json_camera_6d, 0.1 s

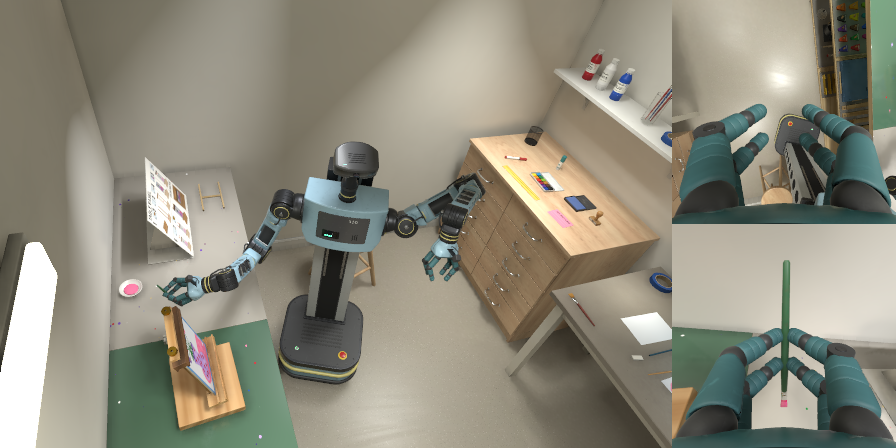R -601 253 1611, -97 24 6, -18 -84 51, 1, tips 18 -7 131, 19 10 131, -19 9 130, -19 -8 130. L 341 169 1504, -15 88 45, -97 -4 -25, 36, tips 19 26 131, 19 -26 131, -19 -26 131, -19 26 131. Base. Camera 1589, 12 -70 -70
{"right": {"position": [-0.601, 0.253, 1.611], "rotation": [-0.169, -0.483, -0.859, -0.177, -0.843, 0.509], "gripper": 0.001, "thumb": [0.018, -0.007, 0.131], "index": [0.019, 0.010, 0.131], "middle": [-0.019, 0.009, 0.130], "ring": [-0.019, -0.008, 0.130]}, "left": {"position": [0.341, 0.169, 1.504], "rotation": [0.203, 0.471, -0.859, -0.968, -0.037, -0.249], "gripper": 0.036, "thumb": [0.019, 0.026, 0.131], "index": [0.019, -0.026, 0.131], "middle": [-0.019, -0.026, 0.131], "ring": [-0.019, 0.026, 0.131]}, "base": [0.000, 0.000, 0.000]}

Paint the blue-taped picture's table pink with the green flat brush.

{"right": {"position": [-0.663, 0.227, 1.640], "rotation": [-0.272, -0.610, -0.744, 0.021, -0.777, 0.629], "gripper": 0.000, "thumb": [0.019, 0.018, 0.117], "index": [0.019, -0.030, 0.099], "middle": [-0.019, -0.029, 0.101], "ring": [-0.019, 0.028, 0.101]}, "left": {"position": [0.341, 0.169, 1.504], "rotation": [0.203, 0.472, -0.858, -0.968, -0.036, -0.249], "gripper": 0.036, "thumb": [0.019, 0.026, 0.131], "index": [0.019, -0.027, 0.131], "middle": [-0.019, -0.026, 0.132], "ring": [-0.019, 0.026, 0.131]}, "base": [0.000, 0.000, 0.000]}
